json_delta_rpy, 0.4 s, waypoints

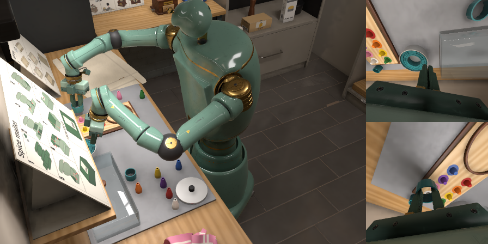R 602 -247 84, 13 15 -98, -76 65 0, 22. L 606 52 136, 29 -11 -95, 35 94 0, 2. Base. Camera 729 1056 1084, -33 -66 -67, -89 45 0

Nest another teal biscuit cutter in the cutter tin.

{"right": {"position": {"x": 18.8, "y": 89.0, "z": 10.0}, "rotation": {"roll": 0.0, "pitch": -0.1, "yaw": 0.0}, "grip": 0.22}, "left": {"position": {"x": -51.6, "y": 79.3, "z": 18.9}, "rotation": {"roll": 1.1, "pitch": 3.0, "yaw": 0.0}, "grip": 0.05}, "base": {"forward": -0.1, "left": -0.1, "turn_left": 0.0}}
